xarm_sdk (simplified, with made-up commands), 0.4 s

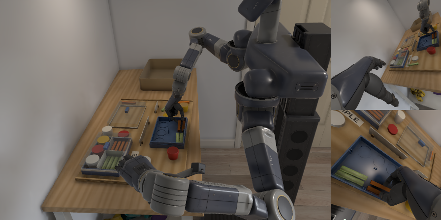R 361 -143 67, -40 1 -91, 91 -7 -40, 9, tips 15 30 124, 15 64 125, 6 44 74, -10 40 66, -21 39 59. L 403 438 248, 26 -31 -91, -59 70 -41, 96, tips 15 12 123, 21 -106 124, 4 -106 125, -13 -107 122, -28 -104 102. Base. Camera 230 926 788, 15 -84 -52, -99 -14 -6
right.set_servo_cartesian([361.0, -143.1, 67.3, -156.2, 1.2, 85.9])
right.set_gripper_position(81)
right.move_thumb(15.4, 29.7, 124.4)
right.move_index(15.3, 63.9, 125.3)
right.move_middle(5.9, 43.8, 73.8)
right.move_ring(-9.8, 40.4, 65.9)
right.move_little(-21.1, 39.0, 59.3)
left.set_servo_cartesian([403.0, 438.0, 248.3, -156.0, -0.2, -140.0])
left.set_gripper_position(850)
left.move_thumb(15.0, 12.0, 123.1)
left.move_index(21.1, -105.7, 124.2)
left.move_middle(4.0, -106.2, 125.3)
left.move_ring(-12.5, -106.9, 121.5)
left.move_little(-28.1, -104.4, 102.2)
base.move(0.0, 0.0, 0.0)

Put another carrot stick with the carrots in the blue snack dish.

right.set_servo_cartesian([361.3, -150.4, 79.1, -156.7, 0.9, 86.4])
right.set_gripper_position(203)
right.move_thumb(15.4, 16.7, 124.4)
right.move_index(15.3, 76.9, 125.3)
right.move_middle(5.7, 44.0, 74.0)
right.move_ring(-9.8, 40.4, 65.6)
right.move_little(-20.7, 39.0, 59.4)
left.set_servo_cartesian([402.9, 437.9, 248.5, -156.0, -0.2, -140.0])
